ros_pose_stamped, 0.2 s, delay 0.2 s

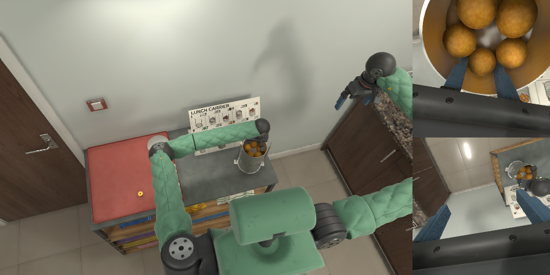R 473 -511 694, 0 0 -100, 0 100 0, 110. L 649 -259 180, 14 -4 -99, 29 96 0, 44. Base. Camera -71 227 1611, 49 -14 -86, -23 -97 3
right_pose: {position: {x: 0.4731, y: -0.5106, z: 0.6944}, orientation: {x: 0.000, y: 1.000, z: 0.001, w: 0.001}}
right_gripper: {position: 0.1100}
left_pose: {position: {x: 0.6490, y: -0.2590, z: 0.1798}, orientation: {x: 0.144, y: 0.987, z: -0.011, w: 0.072}}
left_gripper: {position: 0.0439}
base: {forward: 0.0000, left: 0.0000, turn_left: 0.000}

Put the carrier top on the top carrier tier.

right_pose: {position: {x: 0.4730, y: -0.5103, z: 0.6946}, orientation: {x: 0.000, y: 1.000, z: 0.001, w: 0.001}}
left_pose: {position: {x: 0.6492, y: -0.2584, z: 0.1967}, orientation: {x: 0.144, y: 0.987, z: -0.012, w: 0.072}}
